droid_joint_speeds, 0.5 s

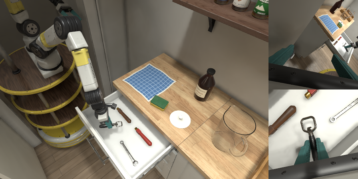R joints 66 41 -27 98 45 33 89, 161 -738 81, 12 -15 -98, -50 -86 7, 18. L joints 13 -6 -1 145 62 55 77, 399 35 363, 26 -78 -57, -76 -53 38, 110. Camera -47 -1268 1018, 40 53 -75, 78 -63 -2

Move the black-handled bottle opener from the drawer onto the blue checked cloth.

[-0.55, -0.26, -0.31, 0.00, -0.29, 0.24, 0.56, 1.00, 0.00, 0.00, 0.00, 0.00, 0.00, 0.00, 0.00, 0.00]
